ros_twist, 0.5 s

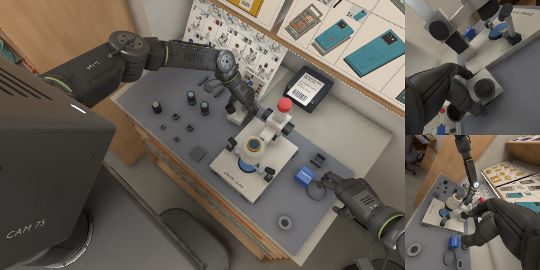R 407 -233 269, 9 24 -97, 36 90 26, 45, tips 12 11 104, 20 68 105, 5 68 105, -8 34 55, -18 33 50. L 561 120 42, 0 0 -100, -15 99 0, 72, tips 12 3 105, 20 -81 106, 6 -81 105, -8 -34 55, -18 -33 50. Base. Camera 144 -141 883, 28 32 -91, 68 -73 -5

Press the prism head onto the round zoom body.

right_twist: {linear: {x: 0.000, y: 0.000, z: 0.000}, angular: {x: 0.00, y: 0.00, z: 0.00}}
right_gripper: {position: 0.045}
right_thumb: {thumb_x: 0.000, thumb_y: 0.000, thumb_z: 0.000}
right_index: {index_x: 0.000, index_y: 0.000, index_z: 0.000}
right_middle: {middle_x: 0.000, middle_y: 0.000, middle_z: 0.000}
right_ring: {ring_x: 0.000, ring_y: 0.000, ring_z: 0.000}
right_little: {little_x: 0.000, little_y: 0.000, little_z: 0.000}
left_twist: {linear: {x: 0.000, y: 0.000, z: 0.000}, angular: {x: 0.00, y: 0.00, z: 0.00}}
left_gripper: {position: 0.063}
left_thumb: {thumb_x: 0.000, thumb_y: -0.010, thumb_z: 0.000}
left_index: {index_x: 0.000, index_y: 0.008, index_z: 0.000}
left_middle: {middle_x: 0.000, middle_y: 0.010, middle_z: 0.000}
left_ring: {ring_x: 0.000, ring_y: 0.000, ring_z: 0.000}
left_little: {little_x: 0.000, little_y: 0.000, little_z: 0.000}
cmd_vel: {linear: {x: 0.000, y: 0.000}, angular: {z: 0.000}}
